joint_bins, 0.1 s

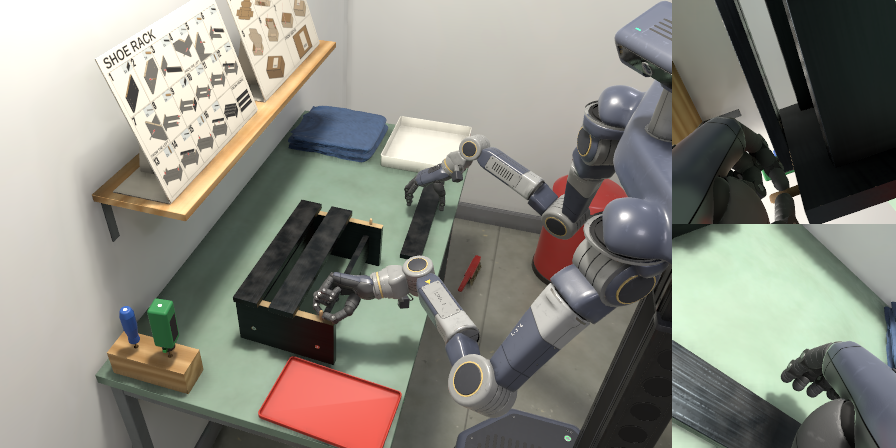R joints 69 23 -42 87 32 -70 -27, 480 -414 59, 0 0 -100, 100 1 0, 81, tips 15 -1 124, 21 94 126, 4 94 126, -12 95 121, -27 96 107. L joints 32 42 -91 84 -34 -76 18, 600 191 147, 46 81 -36, -88 46 -7, 0, tips 17 -36 106, 19 -54 108, 7 -44 66, -10 -42 59, -22 -41 53. Torso joints 641. Base. Camera 289 1013 1093, 25 -75 -62, -95 -32 0

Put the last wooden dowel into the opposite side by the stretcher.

128 128 128 128 128 128 128 214 128 128 128 128 128 128 128 128 128 128 128 128 128 128 128 128 128 128 128 128 128 128 5 128 129 128 127 127 128 128 128 128 128 128 128 128 128 128 128 128 128 128
